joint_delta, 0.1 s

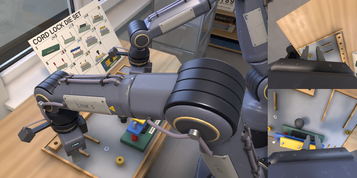R joints -25 34 2 93 -21 63 17, 457 -46 125, 1 1 -100, 36 -93 0, 16. L joints -6 20 -12 90 -17 68 60, 471 294 161, 0 0 -100, 86 -52 0, 25. Torso joints 425. Base. Camera 147 561 740, 35 -65 -67, -88 -47 0

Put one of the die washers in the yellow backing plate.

R513412544559497545360494 B500500500
